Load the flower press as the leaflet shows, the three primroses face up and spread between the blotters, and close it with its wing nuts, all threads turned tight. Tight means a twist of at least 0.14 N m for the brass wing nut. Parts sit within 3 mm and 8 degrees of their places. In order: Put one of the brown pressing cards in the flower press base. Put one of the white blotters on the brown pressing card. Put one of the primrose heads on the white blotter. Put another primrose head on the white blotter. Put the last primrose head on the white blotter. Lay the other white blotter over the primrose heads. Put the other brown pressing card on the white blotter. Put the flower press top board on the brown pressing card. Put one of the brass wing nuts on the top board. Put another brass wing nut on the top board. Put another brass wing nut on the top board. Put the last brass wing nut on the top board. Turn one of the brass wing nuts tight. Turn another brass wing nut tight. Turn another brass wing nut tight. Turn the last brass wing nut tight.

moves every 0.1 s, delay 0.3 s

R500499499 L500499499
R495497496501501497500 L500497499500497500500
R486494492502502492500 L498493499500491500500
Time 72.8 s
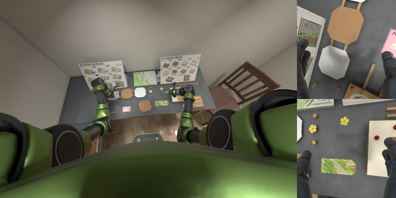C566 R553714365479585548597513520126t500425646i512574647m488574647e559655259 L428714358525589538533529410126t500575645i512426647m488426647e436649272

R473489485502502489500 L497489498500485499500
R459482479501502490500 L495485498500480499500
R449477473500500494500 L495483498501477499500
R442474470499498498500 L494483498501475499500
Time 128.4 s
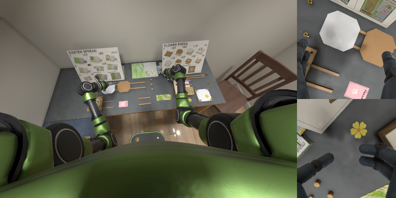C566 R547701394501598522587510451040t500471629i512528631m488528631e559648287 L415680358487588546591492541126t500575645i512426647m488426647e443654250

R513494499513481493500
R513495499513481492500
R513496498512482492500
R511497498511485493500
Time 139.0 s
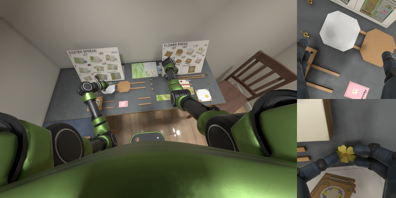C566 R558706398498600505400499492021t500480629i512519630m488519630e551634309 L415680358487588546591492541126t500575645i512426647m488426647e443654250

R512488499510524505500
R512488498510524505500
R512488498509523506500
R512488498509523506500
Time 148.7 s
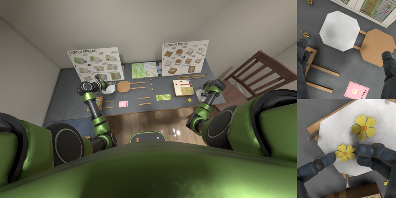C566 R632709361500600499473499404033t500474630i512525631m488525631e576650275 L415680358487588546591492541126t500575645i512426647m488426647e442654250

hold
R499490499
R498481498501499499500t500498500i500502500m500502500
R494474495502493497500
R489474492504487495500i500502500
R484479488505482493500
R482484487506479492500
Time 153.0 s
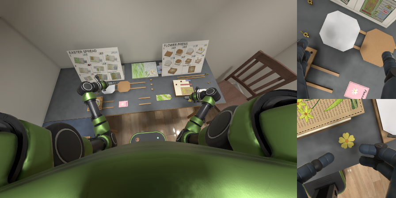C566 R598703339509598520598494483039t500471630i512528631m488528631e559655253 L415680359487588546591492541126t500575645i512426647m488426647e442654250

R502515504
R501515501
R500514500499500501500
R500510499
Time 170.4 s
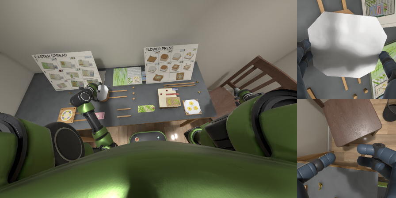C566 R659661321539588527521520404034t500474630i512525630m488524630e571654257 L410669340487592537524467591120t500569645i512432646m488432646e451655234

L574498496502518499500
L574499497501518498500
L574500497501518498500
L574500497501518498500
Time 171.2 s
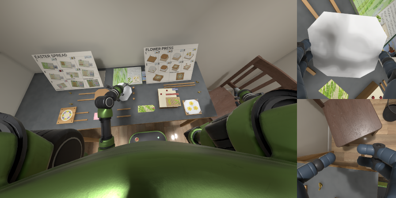C566 R659661322539588527521520404034t500474630i512525630m488524630e571654257 L456667339502589546555460574120t500569645i512432646m488432646e448652219

L575500498500518499500
L575500498501518499500
L575500498501519498500
L575500498501519498500
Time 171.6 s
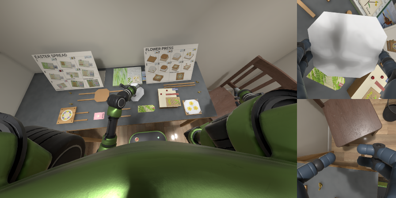C566 R659661322539588527521520404034t500474630i512525630m488524630e571654257 L480667338511588546567460562120t500569645i512432646m488432646e443653222

L575500498500519498500
L575500498500518498500
L575500498500518499500
L575501498500517499500
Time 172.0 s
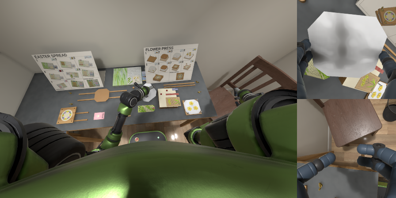C566 R659661322539588527521520404034t500474630i512525630m488524630e571654257 L503667338520588544578458547120t500569645i512432646m488432646e442654231

L575502498498517501500
L575504498496516503500
L576507499494514506500
L575510499492513508500
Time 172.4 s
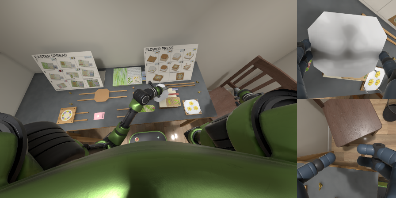C566 R659661322539588527521520404034t500474630i512525630m488524630e571654257 L526667337528587539585458532120t500569645i512432646m488432646e447655242

L575513499490511511500
L574515498488510513500
L574517499486509515500
L573517499486508516500
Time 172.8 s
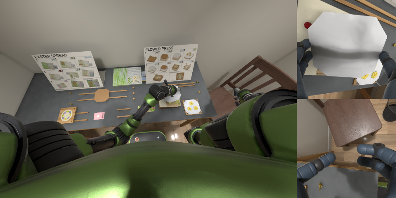C566 R659661321539588527521520404034t500474630i512525630m488524630e571654257 L550670337528592529592466521120t500569645i512432646m488432646e460653255

L571517499486508516500
L566516498487507515500
L554513498489505512500
L539509498492504509500
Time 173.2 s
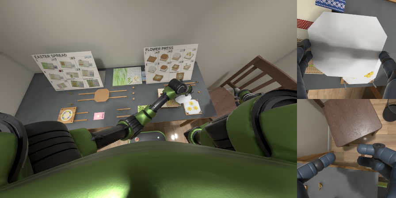C566 R659661321539588527521520404034t500474630i512525630m488524630e570654257 L573676336514598513597484516120t500569645i512432646m488432646e480644270

L523504498
hold
hold
L500499499500500500500
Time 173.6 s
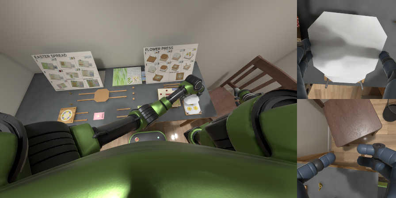C566 R659661321539588527521520404034t500474630i512525630m488524630e570654257 L589681336501600501599499511120t500569645i512432646m488432646e499627281

hold
hold
hold
L499499499
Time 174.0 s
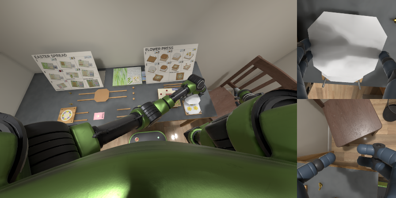C566 R659661321539588527521520404034t500474630i512525630m488524630e570654257 L591681336500600500599500510120t500569645i512432646m488432646e503624283

hold
L498499499
L497499499
hold
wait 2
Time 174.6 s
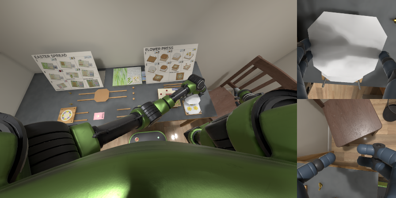C566 R659661321539588527521520404034t500474630i512525630m488524630e570654257 L591681336500600500599500510120t500569645i512432646m488432646e503623283

L500499491
L501500483
L501500474
L501500471
L501500469
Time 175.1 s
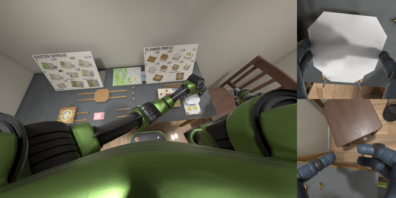C566 R659661321539588527521520404034t500474630i512525630m488524630e570654257 L590681335500600500599500510120t500569645i512432646m488432646e503624282

L502500469
L502501470
L502502474
L501504480
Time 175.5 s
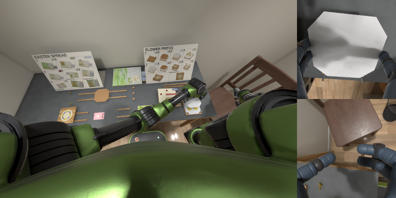C566 R659661321539588527521520404034t500474630i512525630m488524630e570654257 L591681328500600500599500510120t500569645i512432646m488432646e501628278

L500508489
L499513494
L499517498
L499516499
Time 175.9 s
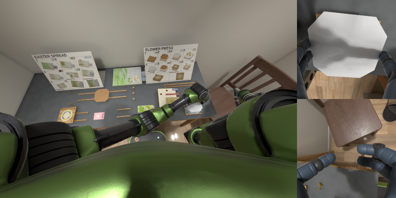C566 R659661321539588527521520404034t500474630i512525630m488524630e570654257 L592682320500600500599500510120t500569645i512432646m488432646e500631273

L499514499
hold
Lt500494501i500505501m500505501
Lt500498501i500502501m500502501
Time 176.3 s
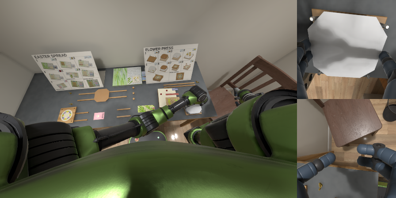C566 R659661321539588527521520404034t500474630i512525630m488524630e570654257 L592687318500600500599500510120t500569645i512432646m488432646e500632273

Lt500501500i500499500m500499500
Lt500502500i500498500m500498500
Lt500503500i500497500m500497500
Lt500504500i500496500m500496500
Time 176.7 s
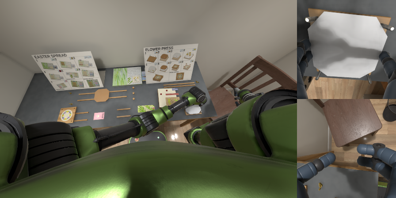C566 R659661321539588527521520404034t500474630i512525630m488524630e570654257 L592689318500600500599500510121t500570645i512431646m488431646e500632273

Lt500504500i500496500
Li500498500
hold
hold
hold
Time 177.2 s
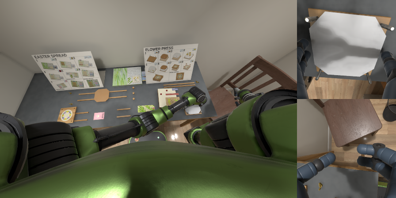C566 R659661321539588527521520404034t500474630i512525630m488524630e570654257 L592689318500600500599500510126t500575645i512426646m488426646e500632273

hold
L499490499
L499480499
L499469499
L497463499500500499500
L486463500502499496500
L471466502504497493500
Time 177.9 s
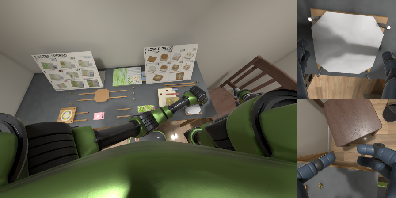C566 R659661321539588527521520404034t500474630i512525630m488524630e570654257 L592686318500600500599500510126t500576645i512425646m488426646e499632272

L452472503508494488500
L437474504510492485500
L426476504511490482500
L422476504512490482500
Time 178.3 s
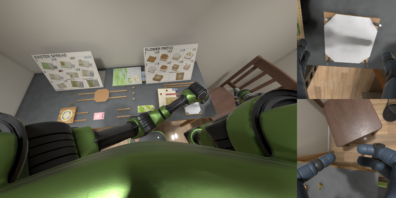C566 R659661321539588527521520404034t500474630i512525630m488524630e570654257 L587675319504600503599495512126t500576645i512425646m488426646e496635271

L421478504512489482500
L421480505511488484500
L421483506510487486500
L420485506508485489500
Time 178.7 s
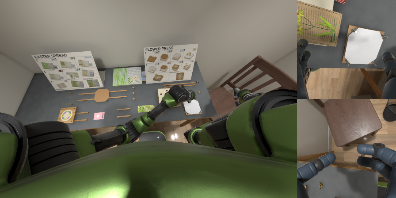C566 R659661321539588527521520404034t500474630i512525630m488524630e570654257 L567668321522596516595475519126t500576645i512425646m488426646e476648262

L420489506506483492500
L420493506504481494500
L421496506502480497500
L421498506501479499500
